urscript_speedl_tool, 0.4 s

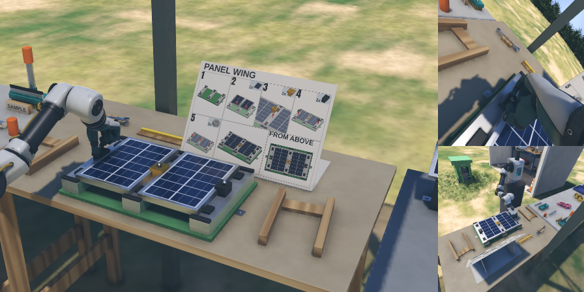R -320 742 1356, -1 100 0, 16 0 99, 9, tips 17 30 106, 18 64 107, 7 44 74, -10 41 66, -21 39 59. Base. Camera 811, 1 47 88, 100 -2 0

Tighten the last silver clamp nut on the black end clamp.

speedl(in_tool([-0.001, 0.000, 0.001, 0.00, 0.00, 0.00]), a=5)
rq_move(245)
set_thumb([0.000, -0.003, -0.001])
set_index([0.001, -0.016, 0.002])
set_middle([0.000, 0.000, 0.000])
set_ring([0.000, 0.000, 0.000])
set_little([0.000, 0.000, 0.000])
set_base([0.000, 0.000, 0.000])
